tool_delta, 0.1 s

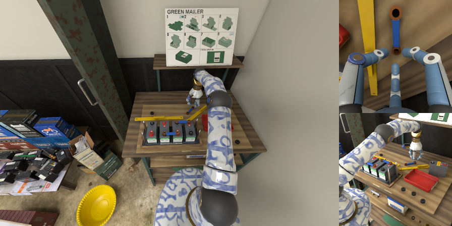R 185 643 670, 0 100 -2, -34 2 94, 31, tips 0 -24 147, 20 11 147, -20 12 147. Base. Camera 1549, 0 74 67, 100 0 0

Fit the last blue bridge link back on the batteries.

R500502502499500500499t500501500i499500500m501500500 B500500500
